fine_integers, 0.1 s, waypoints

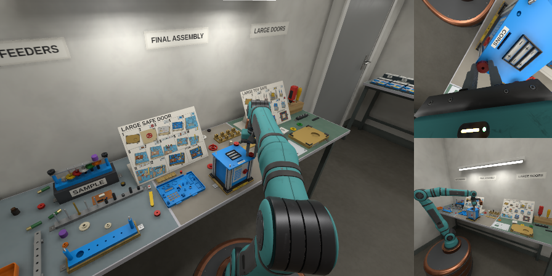R 282 -280 169, 0 0 -100, 82 57 0, 24. Base. Camera -91 412 771, 57 -60 -56, -72 -69 1
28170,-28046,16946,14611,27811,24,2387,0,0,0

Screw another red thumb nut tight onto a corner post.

28156,-27972,17001,26224,17297,6,0,15,13,0
